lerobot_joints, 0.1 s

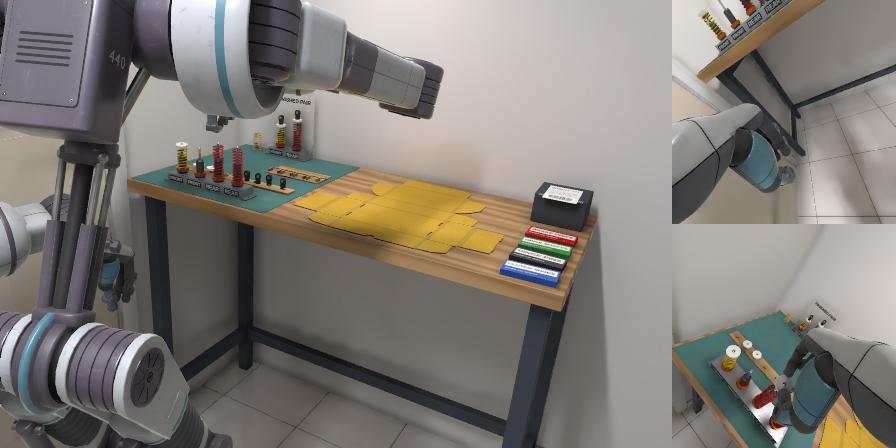R joints 98 28 -81 126 42 -100 88, 590 54 1007, 0 0 -100, 100 2 0, 11, tips 24 35 134, 26 77 135, 9 55 81. L joints -22 25 -17 140 -16 -58 36, 274 169 688, 0 0 -100, -100 0 0, 20, tips 22 -38 153, 30 -78 154, 6 -78 154. Torso joints 473. Base. Camera -753 -479 1333, 92 16 -36, 19 -98 6
{"right_j1.pos": 97.8, "right_j2.pos": 28.4, "right_j3.pos": -80.8, "right_j4.pos": 126.4, "right_j5.pos": 41.9, "right_j6.pos": -100.3, "right_j7.pos": 88.4, "right_grip.pos": 9, "right_thumb_x.pos": 24.1, "right_thumb_y.pos": 34.5, "right_thumb_z.pos": 134.0, "right_index_x.pos": 26.4, "right_index_y.pos": 76.9, "right_index_z.pos": 134.9, "right_middle_x.pos": 8.8, "right_middle_y.pos": 55.1, "right_middle_z.pos": 80.7, "left_j1.pos": -22.1, "left_j2.pos": 25.3, "left_j3.pos": -16.9, "left_j4.pos": 140.4, "left_j5.pos": -16.3, "left_j6.pos": -58.2, "left_j7.pos": 35.9, "left_grip.pos": 17, "left_thumb_x.pos": 21.5, "left_thumb_y.pos": -38.0, "left_thumb_z.pos": 153.3, "left_index_x.pos": 29.7, "left_index_y.pos": -77.7, "left_index_z.pos": 154.4, "left_middle_x.pos": 6.0, "left_middle_y.pos": -78.4, "left_middle_z.pos": 154.3, "t1.pos": 473.4, "forward.pos": 0.0, "left.pos": 0.0, "turn_left.pos": 0.0}

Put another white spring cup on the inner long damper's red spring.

{"right_j1.pos": 97.5, "right_j2.pos": 28.2, "right_j3.pos": -79.6, "right_j4.pos": 124.4, "right_j5.pos": 45.6, "right_j6.pos": -100.0, "right_j7.pos": 86.9, "right_grip.pos": 0, "right_thumb_x.pos": 24.2, "right_thumb_y.pos": 37.7, "right_thumb_z.pos": 132.3, "right_index_x.pos": 26.7, "right_index_y.pos": 73.8, "right_index_z.pos": 134.0, "right_middle_x.pos": 8.8, "right_middle_y.pos": 54.6, "right_middle_z.pos": 81.3, "left_j1.pos": -22.0, "left_j2.pos": 25.3, "left_j3.pos": -16.9, "left_j4.pos": 140.4, "left_j5.pos": -16.3, "left_j6.pos": -58.3, "left_j7.pos": 35.9, "left_grip.pos": 17, "left_thumb_x.pos": 21.7, "left_thumb_y.pos": -37.7, "left_thumb_z.pos": 153.4, "left_index_x.pos": 29.7, "left_index_y.pos": -78.4, "left_index_z.pos": 154.5, "left_middle_x.pos": 6.0, "left_middle_y.pos": -78.8, "left_middle_z.pos": 154.4, "t1.pos": 473.4, "forward.pos": 0.1, "left.pos": 0.1, "turn_left.pos": 0.0}
